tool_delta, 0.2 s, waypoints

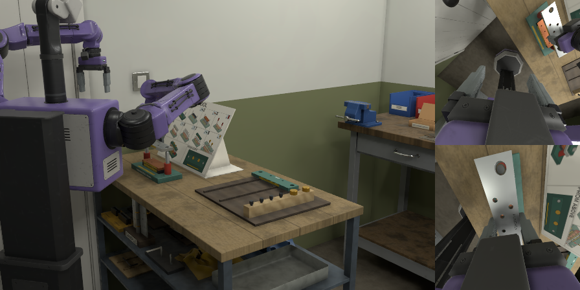R -261 489 1891, 0 100 0, 83 0 55, 50. L -473 261 1835, 0 100 0, 97 0 -23, 94. Base. Camera 621, 0 26 97, 100 1 0

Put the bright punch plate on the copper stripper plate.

R498498512500500500490 L499500499500500500500 B500500500
